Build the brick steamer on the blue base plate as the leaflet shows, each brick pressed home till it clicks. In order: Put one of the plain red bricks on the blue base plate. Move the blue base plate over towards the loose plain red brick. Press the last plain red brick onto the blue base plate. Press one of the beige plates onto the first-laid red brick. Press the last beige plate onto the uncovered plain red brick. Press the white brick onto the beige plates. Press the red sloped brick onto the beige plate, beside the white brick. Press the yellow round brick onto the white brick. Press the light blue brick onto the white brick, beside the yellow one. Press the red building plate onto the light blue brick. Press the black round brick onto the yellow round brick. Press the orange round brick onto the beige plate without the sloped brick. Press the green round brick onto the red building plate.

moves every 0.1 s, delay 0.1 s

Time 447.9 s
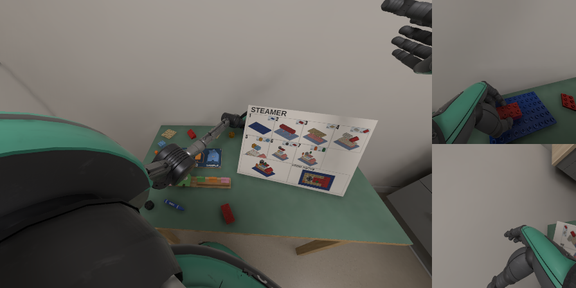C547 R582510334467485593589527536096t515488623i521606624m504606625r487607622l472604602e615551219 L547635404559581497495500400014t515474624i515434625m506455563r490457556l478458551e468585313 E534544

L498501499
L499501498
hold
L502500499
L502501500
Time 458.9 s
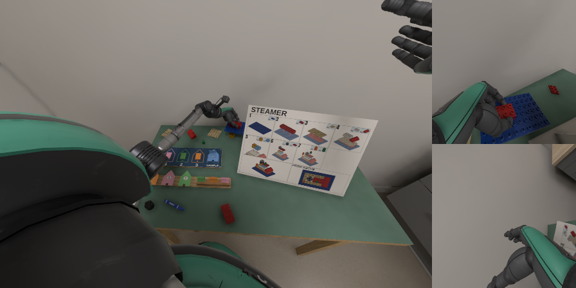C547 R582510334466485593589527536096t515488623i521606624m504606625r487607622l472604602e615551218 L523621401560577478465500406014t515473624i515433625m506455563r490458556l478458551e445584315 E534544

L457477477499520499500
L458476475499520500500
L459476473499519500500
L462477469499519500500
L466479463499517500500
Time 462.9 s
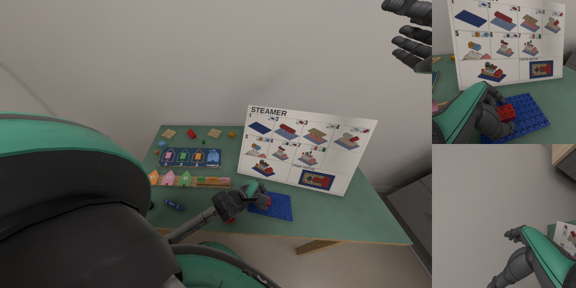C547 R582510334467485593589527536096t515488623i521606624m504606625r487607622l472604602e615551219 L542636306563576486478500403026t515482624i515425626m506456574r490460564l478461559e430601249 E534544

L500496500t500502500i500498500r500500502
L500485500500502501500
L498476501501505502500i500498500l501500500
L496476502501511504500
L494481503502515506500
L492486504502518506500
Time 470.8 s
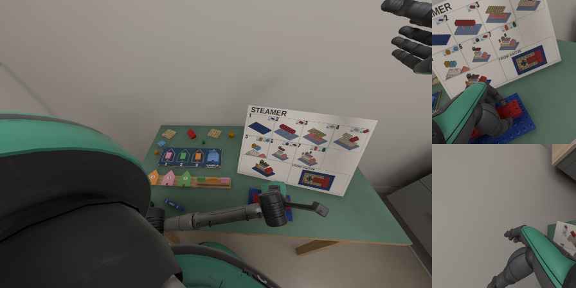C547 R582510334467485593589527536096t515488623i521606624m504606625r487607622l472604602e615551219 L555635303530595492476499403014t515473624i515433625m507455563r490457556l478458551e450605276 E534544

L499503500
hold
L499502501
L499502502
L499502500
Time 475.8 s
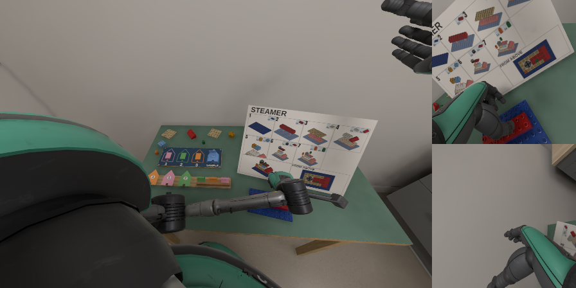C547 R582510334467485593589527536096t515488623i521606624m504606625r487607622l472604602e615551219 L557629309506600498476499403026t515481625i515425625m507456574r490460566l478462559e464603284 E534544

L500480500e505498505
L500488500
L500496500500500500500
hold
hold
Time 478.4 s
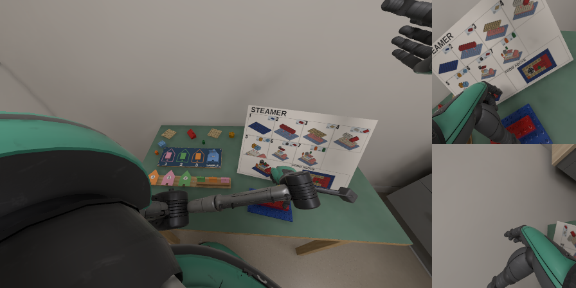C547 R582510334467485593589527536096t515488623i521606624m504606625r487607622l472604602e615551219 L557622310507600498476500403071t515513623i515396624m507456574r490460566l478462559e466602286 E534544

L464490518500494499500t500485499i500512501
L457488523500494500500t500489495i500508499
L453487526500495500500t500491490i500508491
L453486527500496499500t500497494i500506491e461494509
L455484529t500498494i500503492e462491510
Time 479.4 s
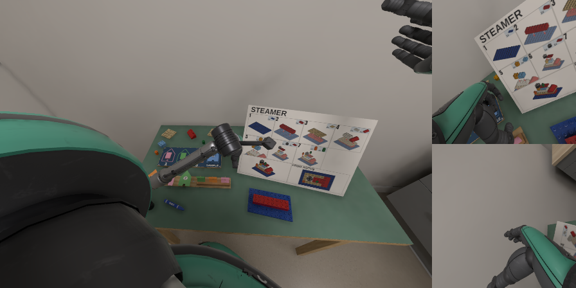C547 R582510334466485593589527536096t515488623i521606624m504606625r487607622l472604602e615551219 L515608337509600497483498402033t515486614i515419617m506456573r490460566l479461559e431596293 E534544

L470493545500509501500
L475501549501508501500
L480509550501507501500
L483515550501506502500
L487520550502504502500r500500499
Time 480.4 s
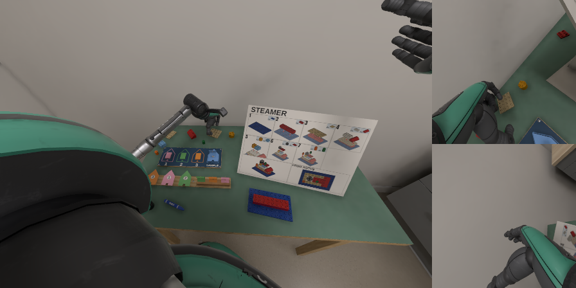C547 R582510334467485593589527536096t515488623i521606624m504606625r487607622l472604602e615551219 L495618388503600497460499408037t515489613i515418614m506456574r490460566l478461560e426585306 E534544

L498525537503501502500
L499520528503501502500
L501512515
hold
hold
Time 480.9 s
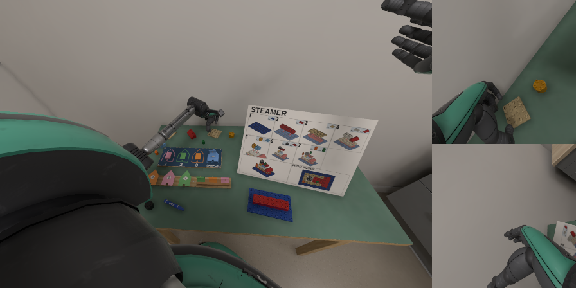C547 R582510334467485593589527536096t515488623i521606624m504606625r487607622l472604602e615551219 L493630405500600500458500409037t515489613i515418614m506456574r490460566l478461560e436583313 E534544

hold
hold
hold
L501512501500501500500
L502523502499502500500
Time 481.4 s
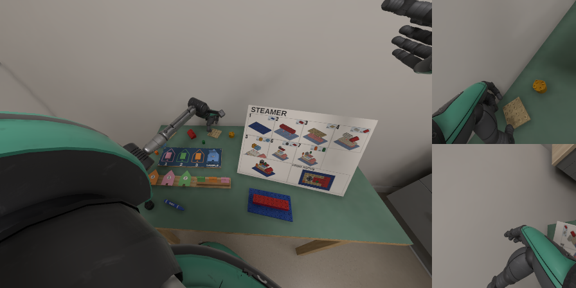C547 R582510334467485593589527536096t515488623i521606624m504606625r487607622l472604602e615551219 L494630406500600501458501409037t515489613i515418614m506456574r490460566l478461560e437584313 E534544

L502525502
L501520501
L501515500
L500510500t500497496i500502496
L500507500t501495493i501504493
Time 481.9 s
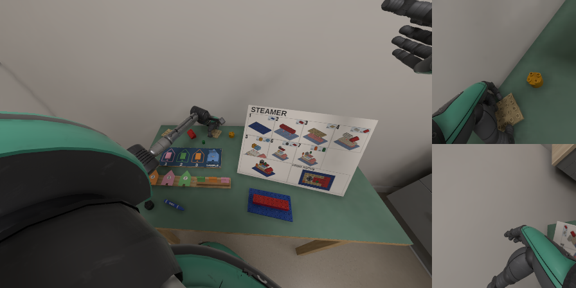C547 R582510334467485593589527536096t515488623i521606624m504606625r487607622l472604602e615551219 L495641406500600499456499410037t515489613i515418614m506456574r490460566l478461560e440585312 E534544

L500507500t501495494i501505494
L500505500t500499501i500504501
Lt499496503i501509502m500500498r500500498l501499498
Lt499492502i501513501m500500497r500500497
Lt500490500i502513499m500500497r500500497l501500497
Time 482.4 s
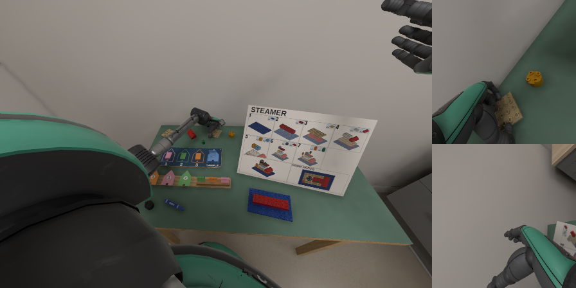C547 R582510334467485593589527536096t515488623i521606624m504606625r487607622l472604602e615551219 L495642407500600500456500410035t516487611i515418611m506456573r490460565l479461559e441585313 E534544

Lm500500497r500500497l501500497
Lm500500497r500500497
Lt499489499m500500497r500500497l500500498
Lm500500497r500500497l500500498
L499504498
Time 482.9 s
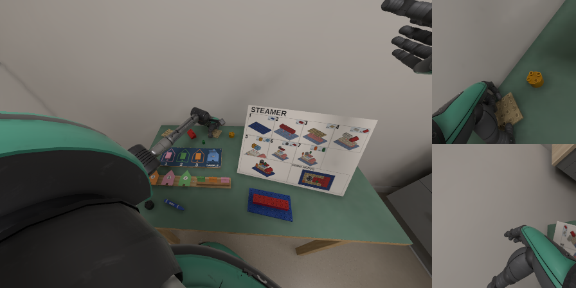C547 R582510334467485593589527536096t515488623i521606624m504606625r487607622l472604602e615551219 L495642407500600500456500410035t516487611i515418612m506456568r490460560l479461555e441585313 E534544

L499497498m500500497r500499497l500499498
L499488497
L501473492500498500500t500489498m500500497l500499498
L503463483499495501500
L505459473498492501500m500499498r499499499l500499499
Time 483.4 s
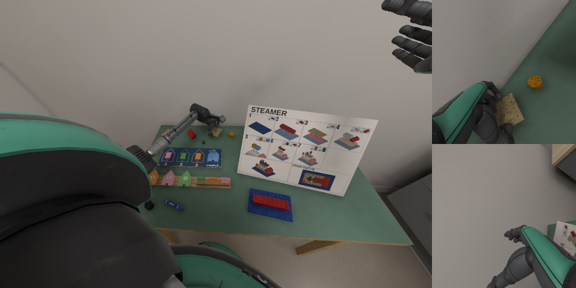C547 R582510334467485593589527536096t515488623i521606624m504606625r487607622l472604602e615551218 L495635404500600500458500409035t515488612i516419612m506456564r490459557l479459552e439585311 E534544

L506460466498491501500
L506462462497491501500
L506465459496491500500r500498499
L506468457495491499500
L506471455494492499500e493501494
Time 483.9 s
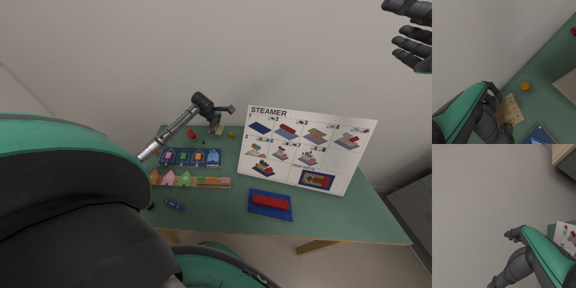C547 R582510334466485593589527536096t515488623i521606624m504606625r487607622l472604602e615551219 L498615385500600495474496404036t515488612i516419612m506455563r490457556l478458551e431586307 E534544

L506475453494494497500
L507479451493496496500
L509486449493498495500
L512491449494499495500
L517499450
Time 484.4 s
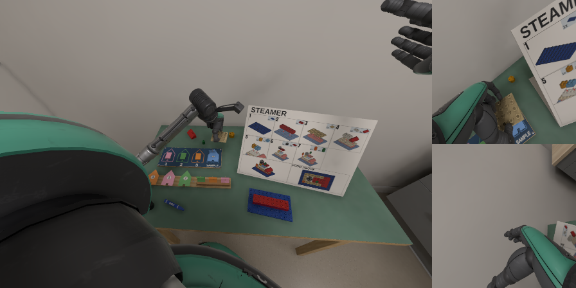C547 R582510334467485593589527536096t515488623i521606624m504606625r487607622l472604602e615551219 L502604359508599486481488403036t515488612i516419612m506455563r490457556l478458551e428589301 E534544

L522505451498500499500
L526510453500501500500
L528514455502502501500
L530517458503502502500
L532519460503502502500
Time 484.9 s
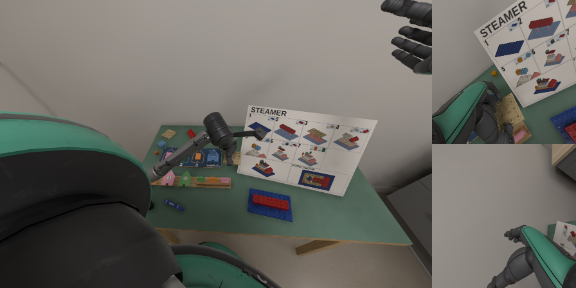C547 R582510334467485593589527536096t515488623i521606624m504606625r487607622l472604602e615551219 L515609334508599486480488403036t515488612i516419612m506455563r490457556l478458551e431595294 E534544

L533521461504503503500
L533523462505503503500
L533524464505503503500
L532524465505503503500e525508492
L527525470505502503500e521506493
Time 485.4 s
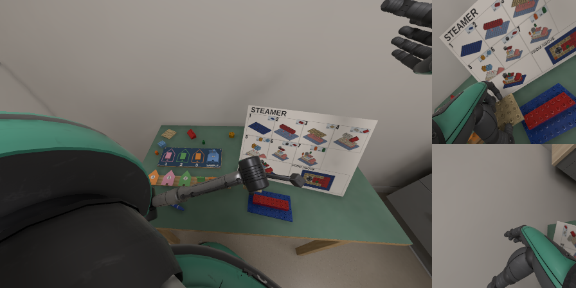C547 R582510334467485593589527536096t515488623i521606624m504606625r487607622l472604602e615551219 L532621314502600494476495403036t515488612i516419612m506455563r490457556l478458551e443601288 E534544

L520524478504501502500
L512521487502501501500
L505516494t502489498
L501509498
hold
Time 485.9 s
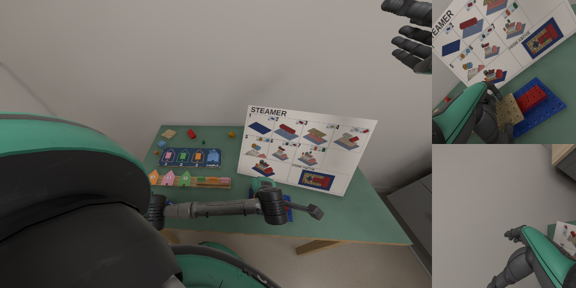C547 R582510334467485593589527536096t515488623i521606624m504606625r487607622l472604602e615551219 L540632306499600500474499403036t516488612i516419612m506455563r490457556l478458551e450603285 E534544

hold
hold
hold
L500492500
L500485501500500499500
L499488502499501494500t499488498
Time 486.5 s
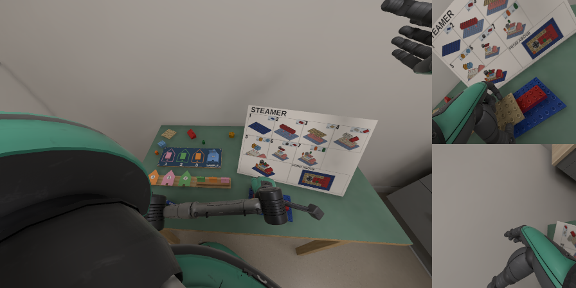C547 R582510334467485593589527536096t515488623i521606624m504606625r487607622l472604602e615551219 L540630306500600499474499403036t517488612i516419612m506455563r490457556l478458551e450603285 E534544

L498497503498501491500
L499508502498500493500
L500514501499500497500
L500511500
hold
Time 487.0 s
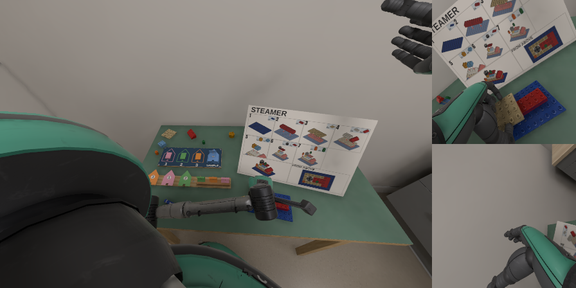C547 R582510334467485593589527536096t515488623i521606624m504606625r487607622l472604602e615551219 L540632306509600497473500404036t515488612i516419612m506455563r490457556l478458551e445603284 E534544

hold
L499500500
hold
L500503500500499500500
L500505500500498500500
L500506499
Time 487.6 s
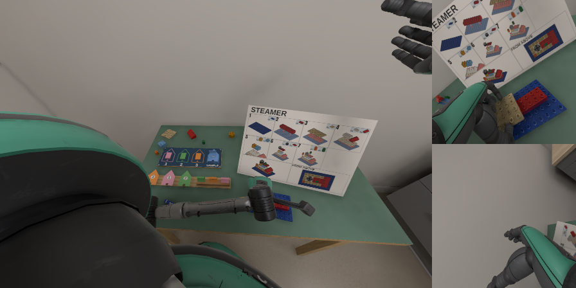C547 R582510334467485593589527536096t515488623i521606624m504606625r487607622l472604602e615551219 L540633307509600497474500404036t515488612i516419612m506455563r490457556l478458551e444603284 E534544

L500504500
L500502501
hold
L499502501
L498502500
L499502499
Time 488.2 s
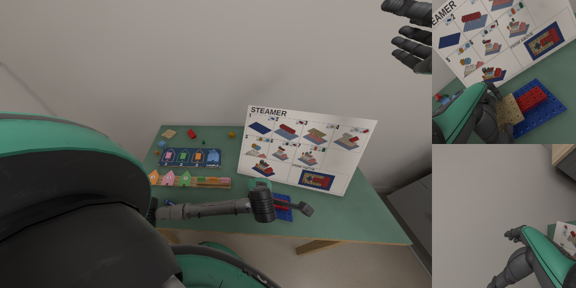C547 R582510334467485593589527536096t515488623i521606624m504606625r487607622l472604602e615551219 L540634307509600497475500403036t515488612i516419612m506455563r490457556l478458551e444603283 E534544

L500502498
L501502499500500500500
L501502500
L501504501
L500507501
L499510500
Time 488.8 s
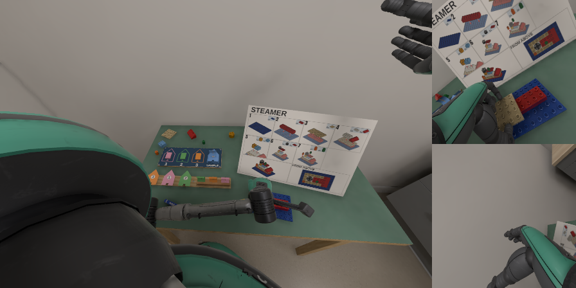C547 R582510334467485593589527536096t515488623i521606624m504606625r487607622l472604602e615551219 L540635307510599497475500403036t515488612i516419612m506455563r490457556l478458551e444603283 E534544

L499511500
L499513500
L499515500e497499502
L499516500
L499518500
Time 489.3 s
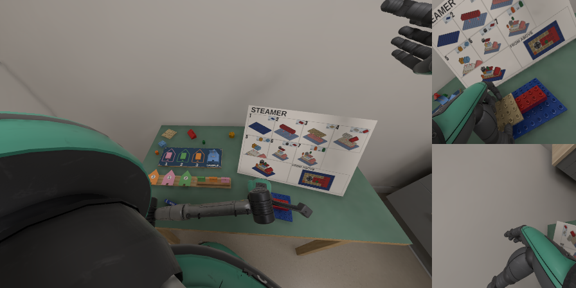C547 R582510334467485593589527536096t515488623i521606624m504606625r487607622l472604602e615552219 L540636307511599498475501403036t515488610i516419611m506455563r490457556l478458551e444603284 E534544

Lt501492500i501507500r500500501
L499516500t500494501i500506501m500501502r500501502l501501501
L499507500i500506501m500501504r500501503l501501502
L499499500t500496501i500505501m500500503
L499498500t500499500i500502500m500499499r500500499l500499500
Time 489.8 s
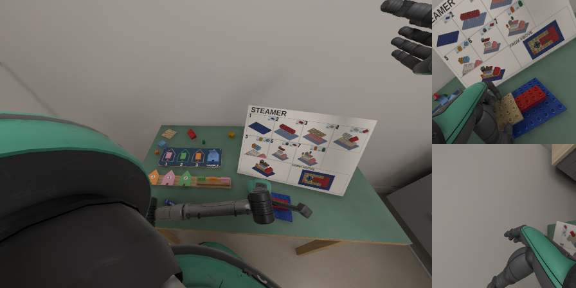C547 R582510334467485593589527536096t515488623i521606624m504606625r487607622l472604602e615552219 L540636307510599498475500403036t515488611i515418611m506456566r490458558l479459553e444603284 E534544

L499498500t500501500i500499500m500499497l500500499
L499494500l500500499
L499491500r500499499l500500499
L500494500t500499500m500501504r500500502l500500502
Li500501501m500502507r500501504
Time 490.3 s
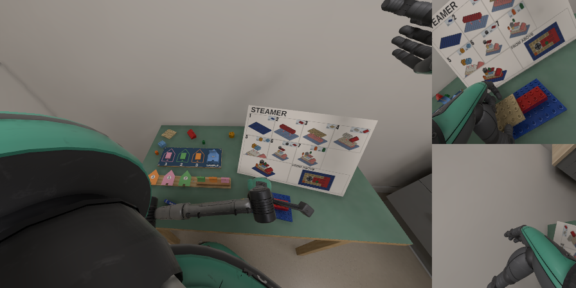C547 R582510334467485593589527536096t515488623i521606624m504606625r487607622l472604602e615551219 L539634306509600497475500403037t515489611i515418611m506455563r490457557l478459552e444603284 E534544

Lm500502508r500501503l501502505
Li500501500m500500506r500503504l500501503
L499497500t500501502i500499502m500499504r500502504l500500503
L497487503l500500502
L493477508498500500500i500499502r500500502
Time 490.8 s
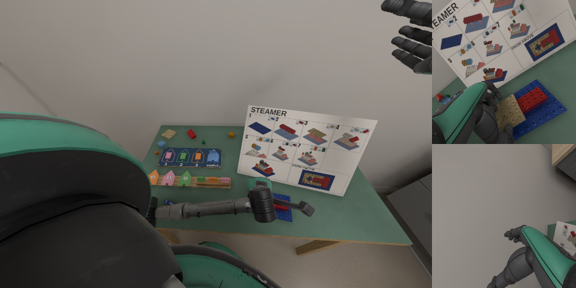C547 R582510334467485593589527536096t515488623i521606624m504606625r487607622l472604602e615551219 L539633307509600497475500403036t515488612i515418613m506456573r490461563l478460557e444603284 E534544

L482473519496501501500r500500502l501500501
L471473530493502502500l501500501e480490519
L463476536492502502500m500500501r500499501
L461480538492502502500r500499501l500501501
L460483539494503501500
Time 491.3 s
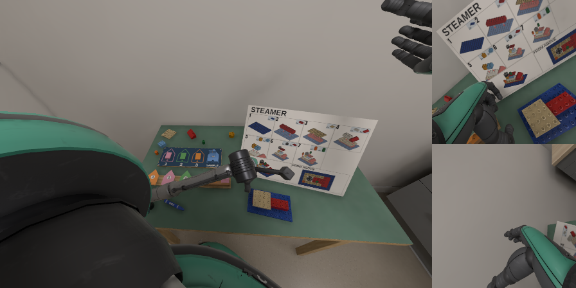C547 R582510334467485593589527536096t515488623i521606624m504606625r487607622l472604602e615551219 L526619320507599487473489404037t515489613i515417614m506456574r490460566l479461559e437599290 E534544

L459485538495504501500
L458487538496504501500
L458490538498504500500
L457493537500504499500
L456495536501505498500
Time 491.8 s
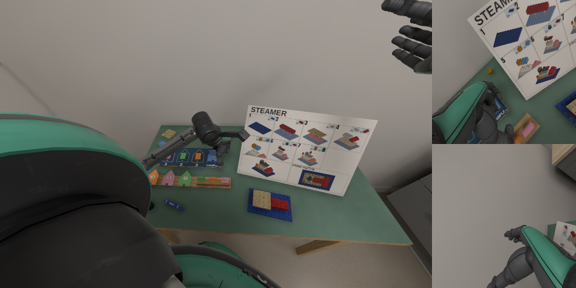C547 R582510334466485593589527536096t515488623i521606624m504606625r487607622l472604602e615551219 L504612340505598480466483408037t515489613i515417614m506456575r490460566l479461559e420589295 E534544

L455498536503506497500
L454500535505506496500
L454502535506505496500
L455504535506505497500
L456506536505504498500
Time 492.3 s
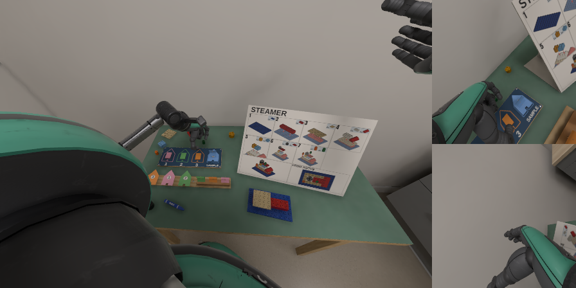C547 R582510334466485593589527536096t515488623i521606624m504606625r487607622l472604602e615551219 L480612360510598486456491411037t515489613i515417614m506456575r490460566l479461559e405580288 E534544

L456508536505504499500
L456509536504503500500
L457510536504502500500
L458511536504501501500
L458513536504501503500
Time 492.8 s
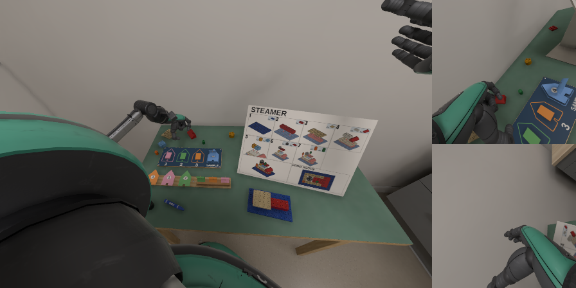C547 R582510334467485593589527536096t515488623i521606624m504606625r487607622l472604602e615551219 L456617379511599492450499413037t515489613i515417614m506456575r490460566l479461559e402577287 E534544

L459513537504500504500
L460515537504500504500
L460515537503499505500
L462516535503499505500
L469516528503499504500
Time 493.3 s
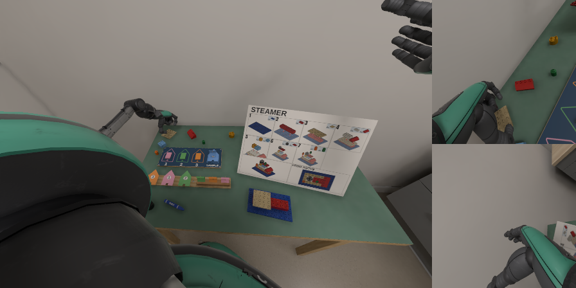C547 R582510334467485593589527536096t515488623i521606624m504606625r487607622l472604602e615551219 L434625400504600498450500413037t515489613i515417614m506456575r490460566l479461559e405574297 E534544

L478515520502499504500
L489509511
hold
hold
hold
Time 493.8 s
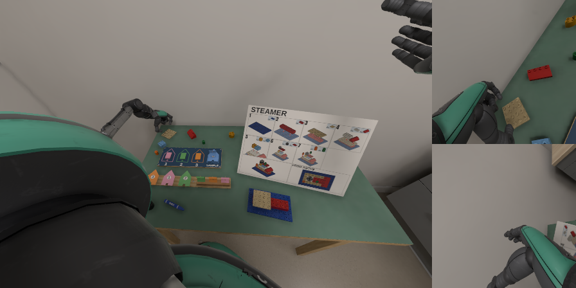C547 R582510334467485593589527536096t515488623i521606624m504606625r487607622l472604602e615551219 L426630407500600500451500413037t515489613i515417614m506456575r490460566l479461559e410573304 E534544

L501512501
L501523502500501500500
L501525502
L501519501
L500514500
